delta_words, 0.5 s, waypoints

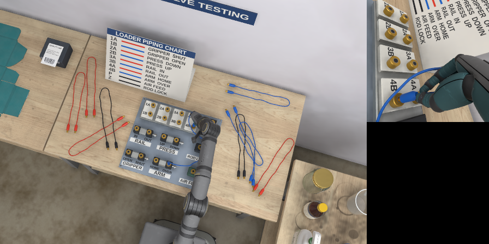R 85 1857 560, 2 100 2, -47 -1 88, 0, tips 13 35 104, 14 49 105, 6 37 56. Base. Camera 1957, 2 96 29, 100 -2 0

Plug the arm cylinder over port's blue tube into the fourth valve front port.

R left 4 down 5 near 6 tipaway 1 tipright 3 open 1t500502499i501496499m500500500 B500500500
